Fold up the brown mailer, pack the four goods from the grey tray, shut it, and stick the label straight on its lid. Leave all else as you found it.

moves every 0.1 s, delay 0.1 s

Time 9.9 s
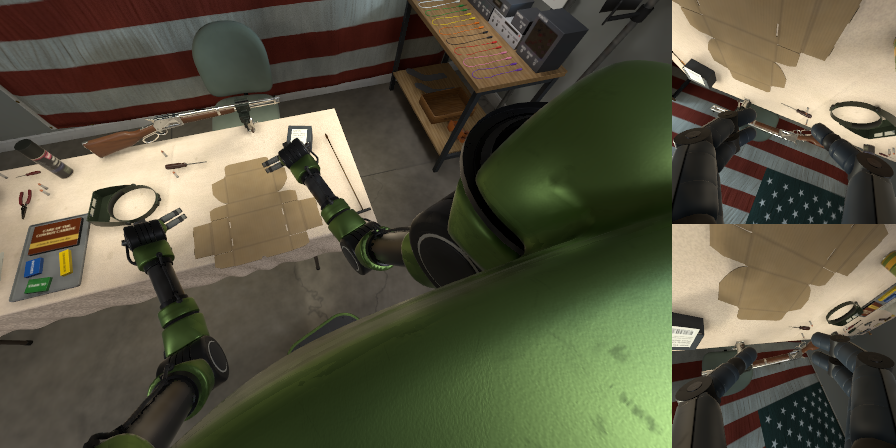C564 R445692406434569528439472426060t500461645i512538646m488538646e520648306 L364692348493569572411528465060t500539645i512462647m488462647e431649241 E466564

B519552448
B517548452
B516544455
B514539460
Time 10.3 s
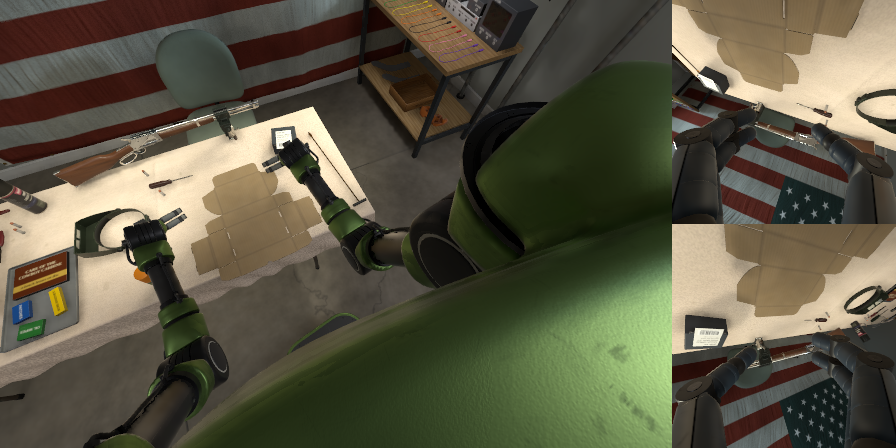C564 R445692406434569529439472426060t500461645i512538646m488538646e520648305 L364692348493569572411528465060t500539645i512462647m488462647e431649241 E466564

B513535465
B511530470
B509525474
B506520480
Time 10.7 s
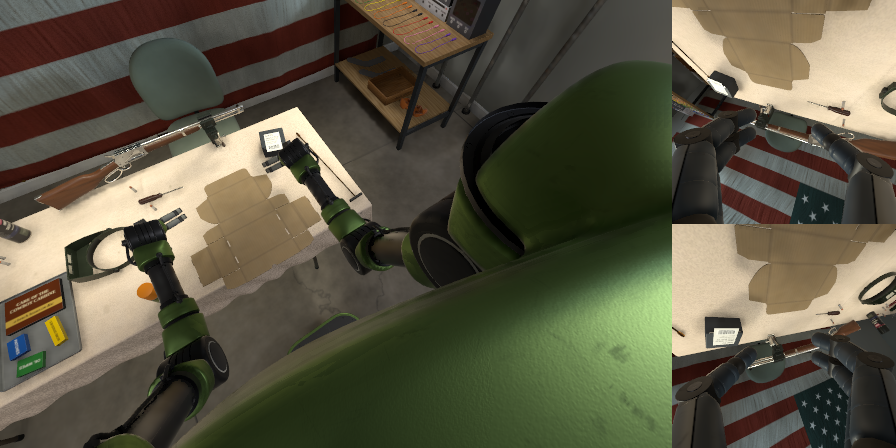C564 R445692406434569529439472426060t500461645i512538646m488538646e520648305 L364692348493569572411528465060t500539645i512462647m488462647e431649240 E466564

B504515485
B503510491
B502504496
hold
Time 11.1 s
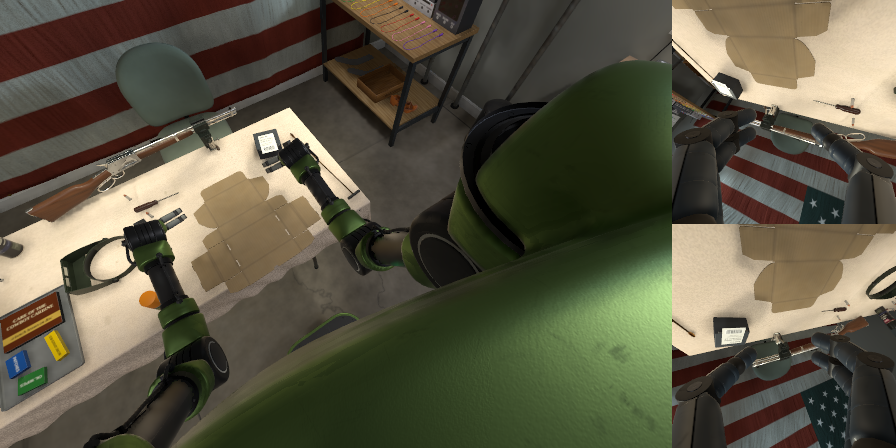C564 R445692406434569529439472426060t500461645i512538646m488538646e520648305 L364692347493569572411528465060t500539645i512462647m488462647e431650240 E466564

hold
hold
hold
hold
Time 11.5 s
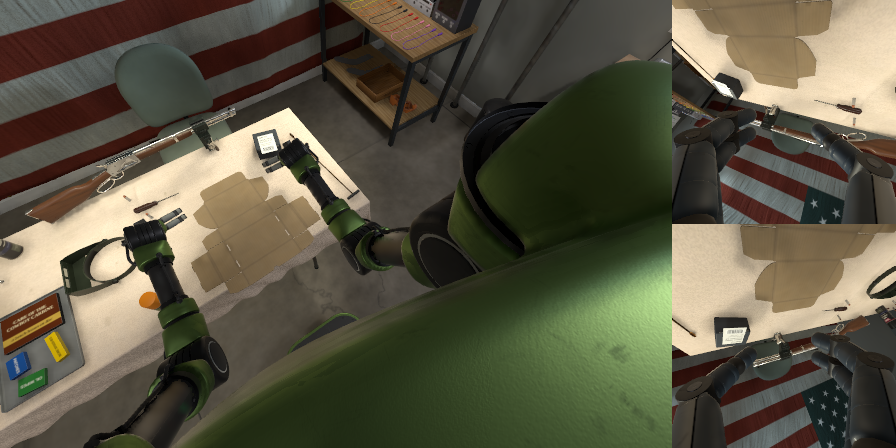C564 R445692406434569528439472426060t500461645i512538646m488538646e519648304 L364692347493569572411528465060t500539645i512462647m488462647e430649240 E466564

hold
R500501499 L500502499
R501506499e499506502 L501506499e499506502
R501512499e499512502 L501511499e499512502
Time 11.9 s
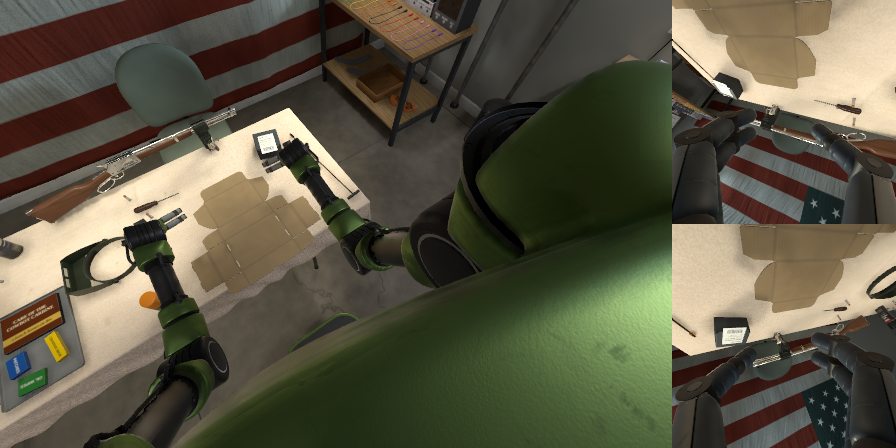C564 R445692406434569529439472426060t500461645i512538646m488538646e520648305 L364692348493569572411528465060t500539645i512462647m488462647e431649240 E466564

R501518499e499520502 L501518499e499520502
R501523499e499523502 L501523499e499523502
R500528499e499525502 L500529499e499525502
R500530499e499525502 L500530499e499525502
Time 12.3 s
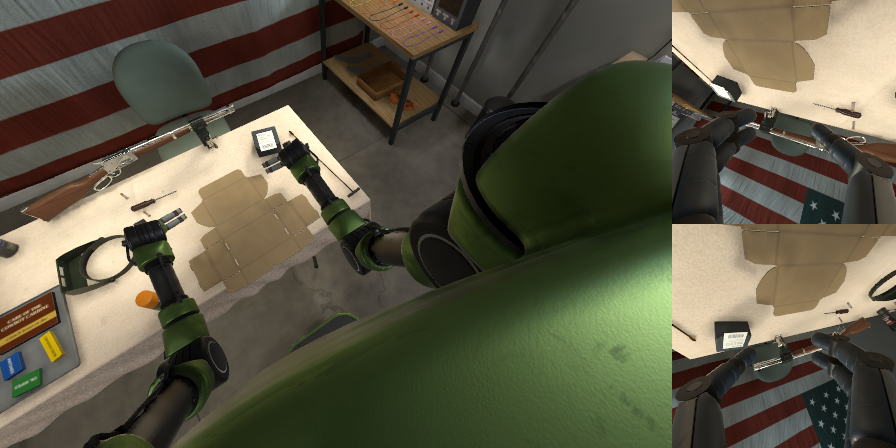C564 R445692406434569528439472426060t500461645i512538646m488538646e519648305 L364692347493569572411528465060t500539645i512462647m488462647e430649240 E466564

R501529499e499525502 L500528499e499525502
R501526499e499525502 L501525499e499525502
R501525499e499525502 L501525499e499525502
R501525499e499525502 L501525499e499525502
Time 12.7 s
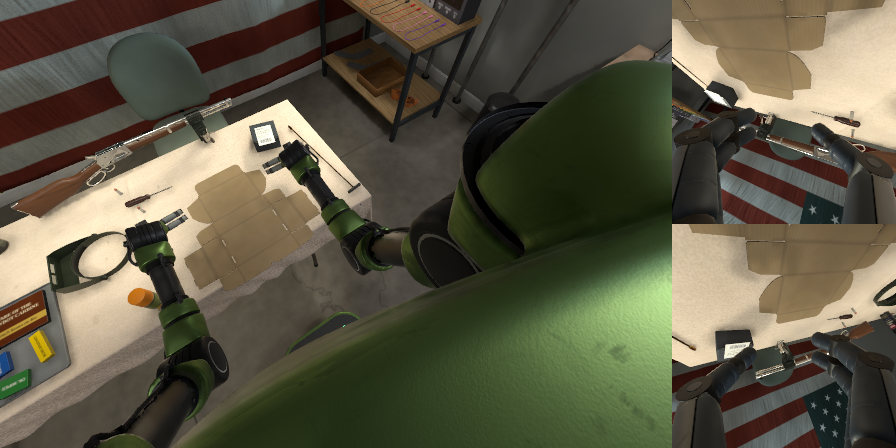C564 R445694406434569528439472426060t500461645i512538646m488538646e519648305 L364694347493569572411528465060t500539645i512462647m488462647e430649240 E466564

R500524499e499525502 L501525499e499525502
R500525499e499525502 L500525500e499525502
R500526499e499525502 L500526500e499525502
R501525499e499525502 L500525499e499525502
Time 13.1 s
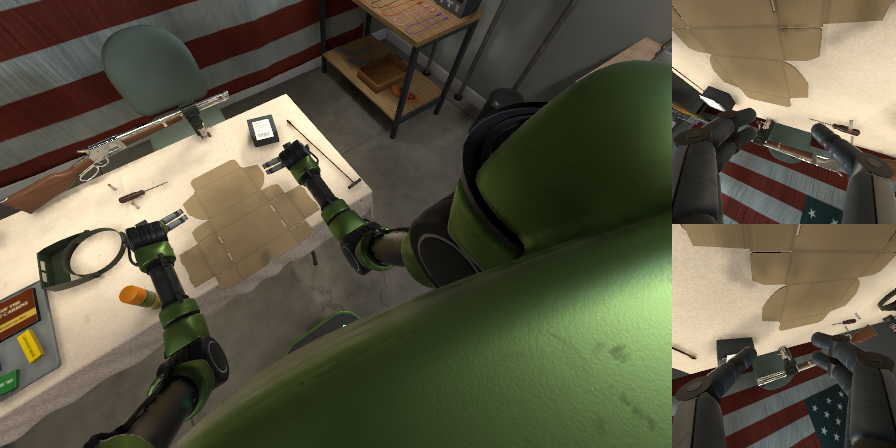C564 R445694406434569528439472426060t500461645i512538646m488538646e519648305 L364694347493569572411528465060t500539645i512462647m488462647e430649240 E466564

R501523499e499525502 L501523499e499525501
R501523499e499525502 L501523499e499525501
R501525499e499525502 L501525499e499525501
R501526499e499525502 L501526499e499525501
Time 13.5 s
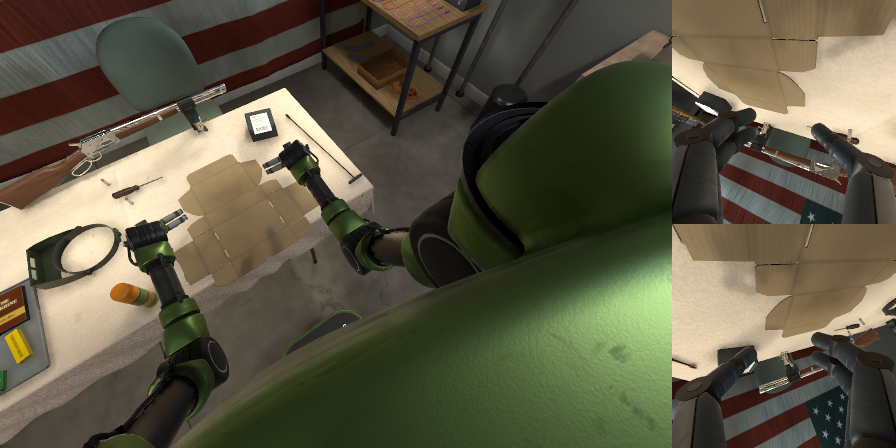C564 R445693406434569528439472426060t500461645i512538646m488538646e519648305 L364694347493569572411528465060t500539645i512462647m488462647e430649240 E466564

R500525500e499525502 L500525499e499525501
R500525500e499525502 L500525499e499525501
R500523499e499525502 L500523499e499525501
R501524499e499525501 L501524499e499525501
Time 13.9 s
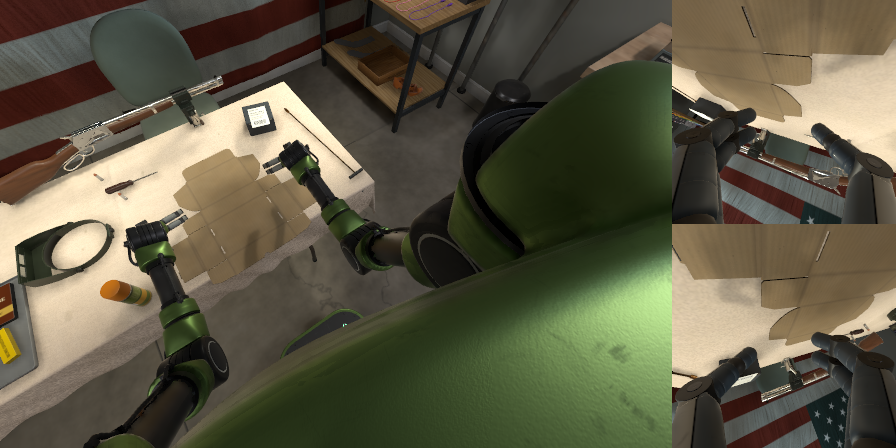C564 R445694406434569528439472426060t500461645i512538646m488538646e519648305 L364694347493569572411528465060t500539645i512462647m488462647e430649240 E466564

R501523499e499525501 L501523499e499525501
R501524499e499525501 L501524499e499525502
R500522499e499525501 L500522500e499525502
R500518499e499524501 L500518500e499524502
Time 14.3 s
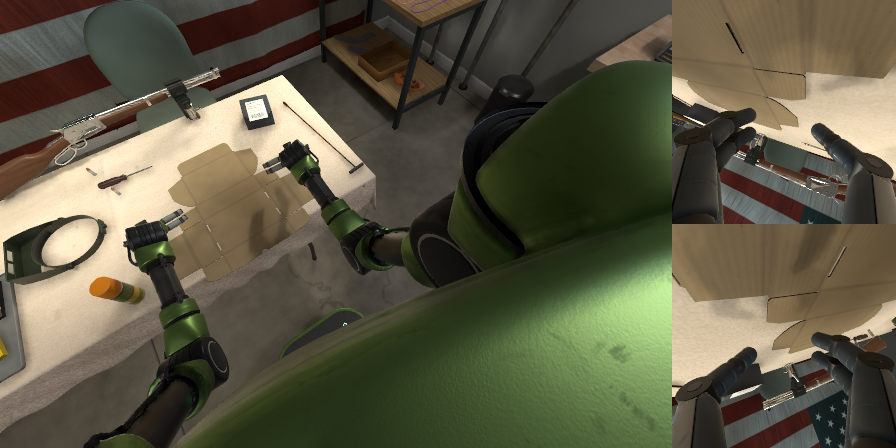C564 R445693406434569529439472426060t500461645i512538646m488538646e519648305 L364694347493569572411528465060t500539645i512462647m488462647e430649240 E466564

R500512499e499517502 L500511499e499517501
L501505499
hold
hold
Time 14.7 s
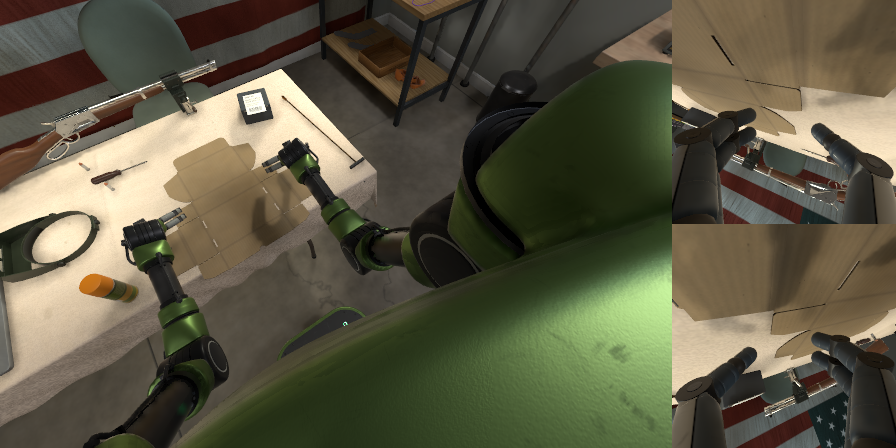C564 R445692406434569528439472426060t500461645i512538646m488538646e519648305 L364692347493569572411528465060t500539645i512462647m488462647e430649240 E466564

E503500
E519499
E548497
E582494
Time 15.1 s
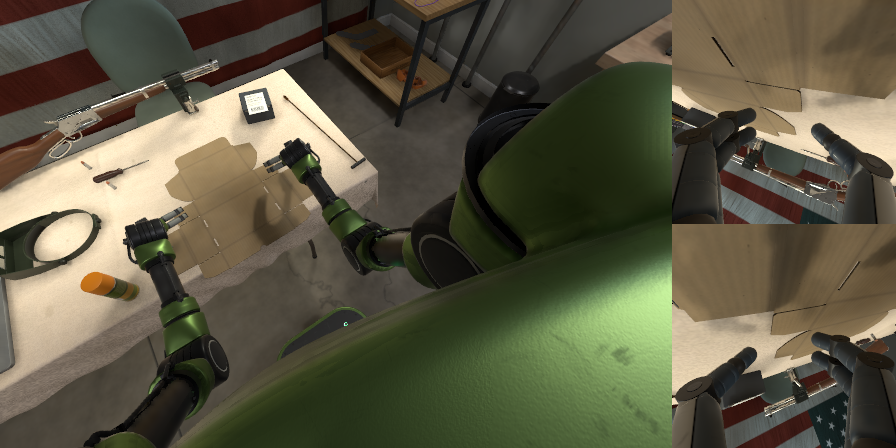C564 R448692407434569530438472427060t500461645i512538646m488538646e521648305 L366692350495569572410528467060t500539645i512462647m488462647e430649242 E467564

E613492
E633491
E640490
E632491
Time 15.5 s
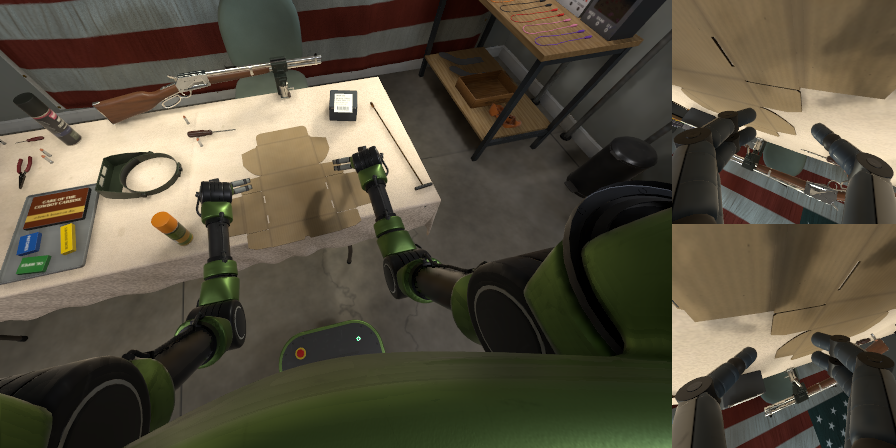C562 R523692413452569554413472459060t500461645i512538646m488538646e547648290 L424693394524569568404528506060t500539645i512462647m488462647e439650269 E491562

E611492
E578495
hold
hold
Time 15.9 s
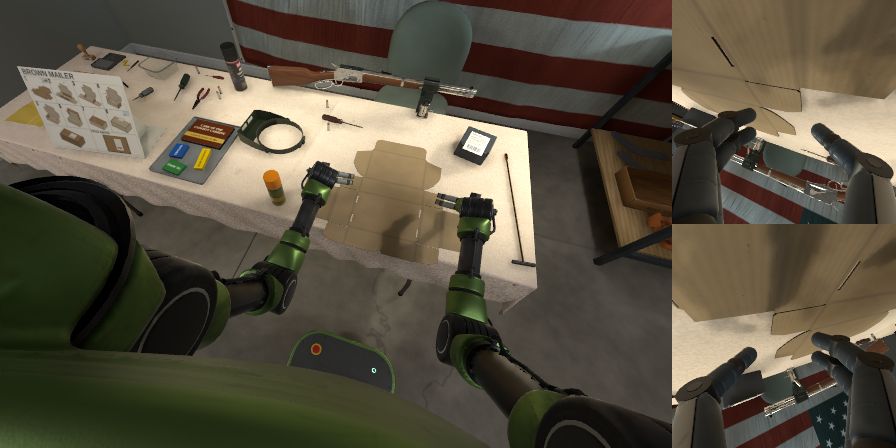C560 R607693379484569570404472506060t500461645i512538646m488538646e568649259 L512693410555569548419528552060t500539645i512462647m488462647e464650293 E520560

hold
hold
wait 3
R500500499 L499500499
R500502498 L497502499
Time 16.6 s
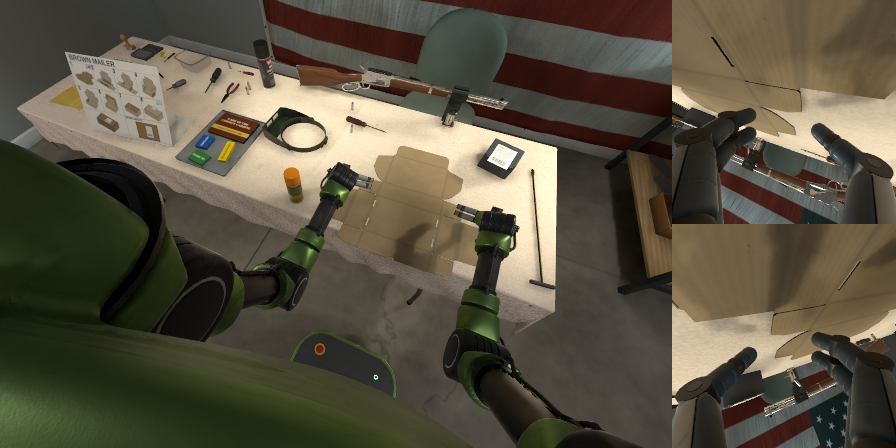C560 R616693371489569571405472512060t500461645i512538646m488538646e570649254 L523693409557569544423528557060t500539645i512462647m488462647e468651296 E524560

R500503497 L496504498
R500505496 L495505498
R500505496 L495505498
R499505496 L495505498500501500500
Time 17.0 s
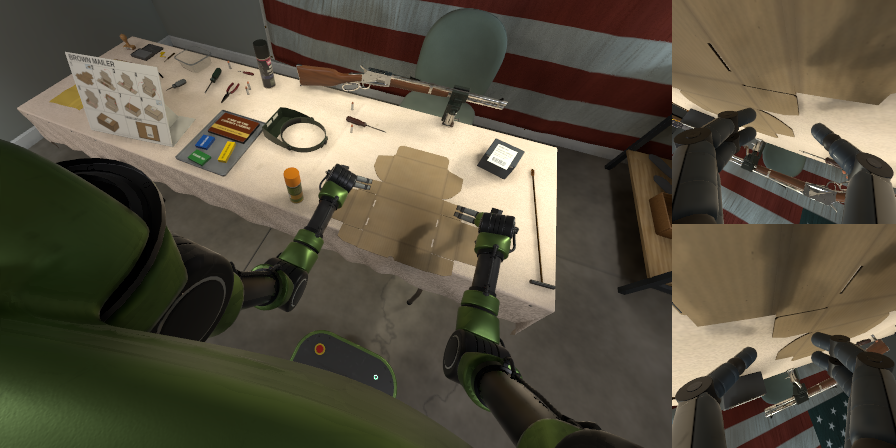C560 R616694371489569571405472512060t500461645i512538646m488538646e570649254 L522695408557569544423528557060t500539645i512462647m488462647e468651295 E524560

R499505496 L496505498
R499505496 L496505498
R500505496 L495504498
R500505496 L496505498
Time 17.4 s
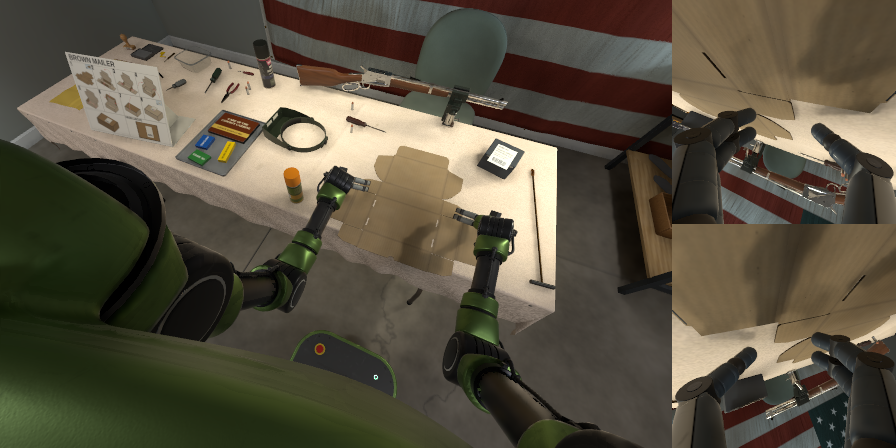C560 R616696370489569571405472512060t500461645i512538646m488538646e570649253 L521697408558569543423528558060t500539645i512462647m488462647e467651295 E524560

R500506497 L497505499
R500506498 L499506499
R500506499 L500505499
R500505500 L500505499
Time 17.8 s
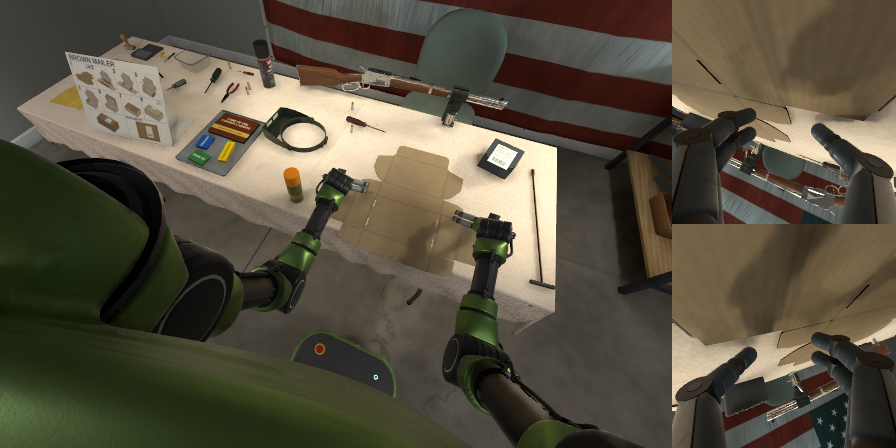C560 R616699369489569571405472512060t500461645i512538646m488538646e569650253 L520699408558569543423528558060t500539645i512462647m488462647e466651294 E524560

R499505500 L500505499
R499505499 L500505499
R499499499 L500499499
hold
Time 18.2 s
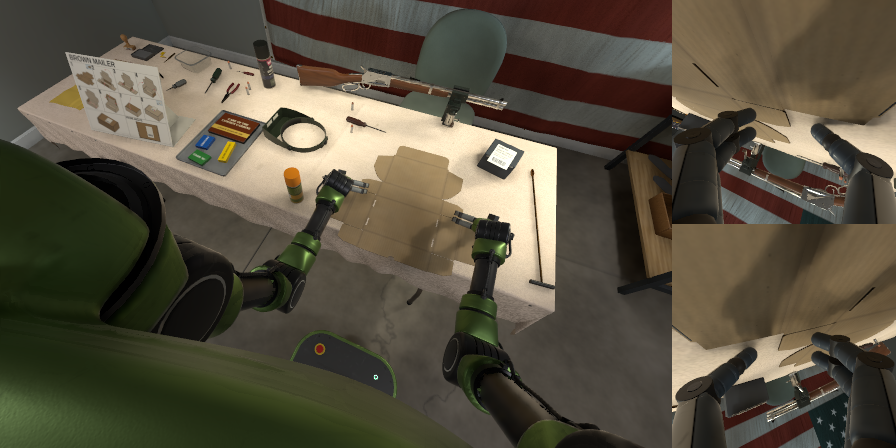C560 R616700369489569572405473512059t500461645i512538646m488538646e570650253 L520700408558569544423527558060t500539645i512462647m488462647e467651295 E524560

Rt500499500 Lt500501501
hold
hold
hold
R499500498502499501500 L499500498500501498500
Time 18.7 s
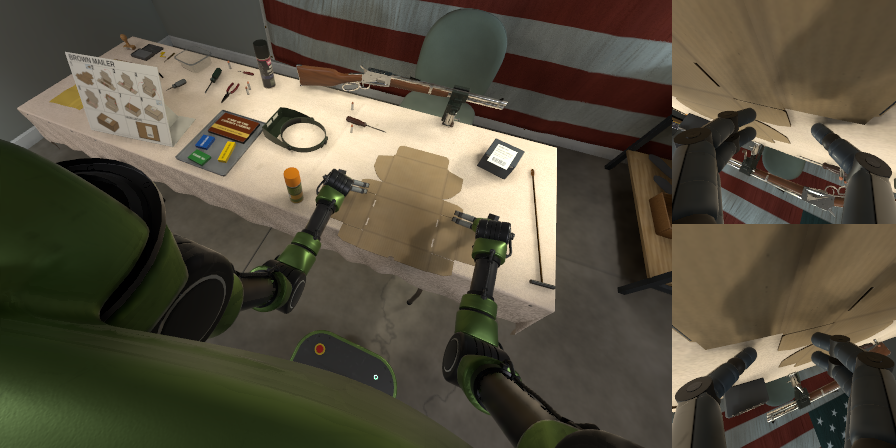C560 R616699369489569571405472512060t500461645i512538646m488538646e570650253 L520699408558569543423528558060t500539646i512462647m488462647e467651294 E524560

R497500494 L497501495500502497500
R492500480502499501500 L492501482
R485500463 L485500466
R477500443500502501500 L478500447499500500500
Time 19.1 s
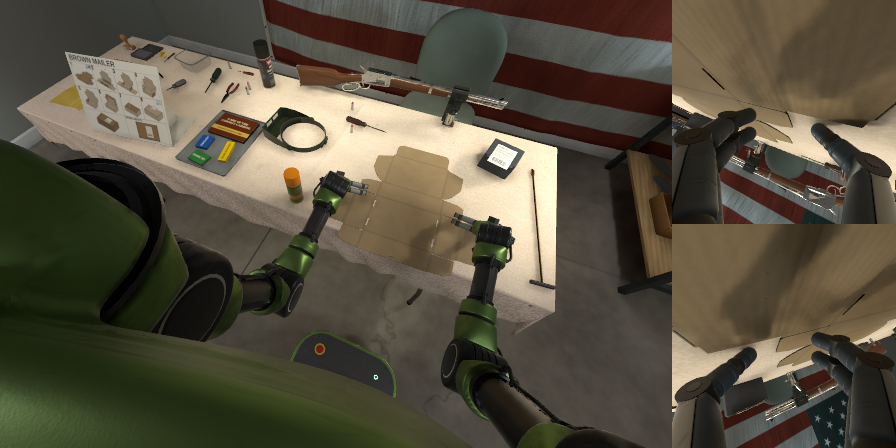C560 R615699365488568573405471511060t500461645i512538646m488538646e569651250 L519699405560568543425529559060t500539646i512462647m488462647e465652292 E524560

R471500430498503502500 L473500436498500500500
R472500433498504502500 L475501439497500500500
R477501446 L480501452t500501499
L489502473499501500500
